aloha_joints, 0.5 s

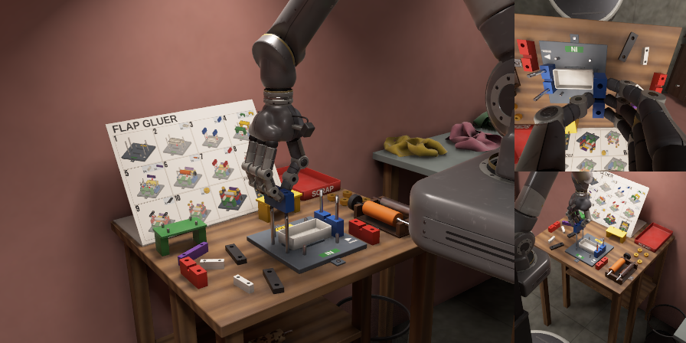R joints 16 32 22 112 -25 45 -82, 562 35 158, 0 5 -100, 11 99 5, 16, tips 0 -22 176, 30 17 178, 0 17 178, -30 17 178. Torso joints 797. Base. Camera -238 735 547, 74 -60 -32, -64 -77 -4
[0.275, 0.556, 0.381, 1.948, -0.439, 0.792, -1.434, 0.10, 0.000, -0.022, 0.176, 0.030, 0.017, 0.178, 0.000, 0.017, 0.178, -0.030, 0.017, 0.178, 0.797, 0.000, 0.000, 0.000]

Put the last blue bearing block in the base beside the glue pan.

[0.271, 0.566, 0.377, 1.950, -0.441, 0.777, -1.426, 0.01, 0.000, -0.008, 0.170, 0.030, 0.010, 0.175, 0.000, 0.011, 0.175, -0.030, 0.008, 0.175, 0.797, 0.000, 0.000, 0.000]
